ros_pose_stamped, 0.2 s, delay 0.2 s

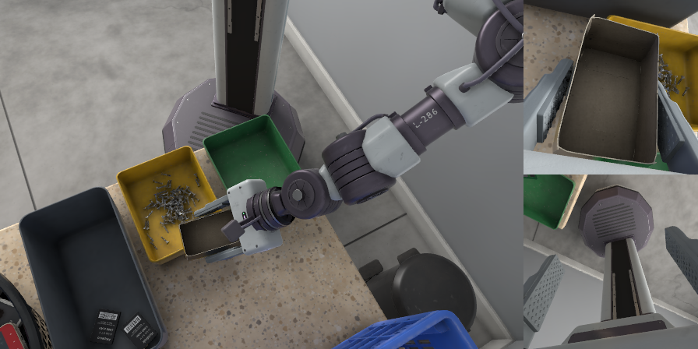R 307 -38 398, 0 0 -100, 0 -100 0, 104. L 566 140 104, 31 -64 -70, -81 -57 16, 71. Camera 727 240 774, -42 -6 -91, -30 95 8
right_pose: {position: {x: 0.3071, y: -0.0380, z: 0.3982}, orientation: {x: 1.000, y: 0.001, z: 0.000, w: 0.000}}
right_gripper: {position: 0.1040}
left_pose: {position: {x: 0.5659, y: 0.1397, z: 0.1041}, orientation: {x: 0.831, y: -0.400, z: 0.303, w: 0.240}}
left_gripper: {position: 0.0708}

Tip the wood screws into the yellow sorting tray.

right_pose: {position: {x: 0.3070, y: -0.0378, z: 0.3981}, orientation: {x: 1.000, y: 0.001, z: 0.000, w: 0.000}}
left_pose: {position: {x: 0.6244, y: 0.1779, z: 0.0826}, orientation: {x: 0.764, y: -0.458, z: 0.382, w: 0.245}}
left_gripper: {position: 0.0656}
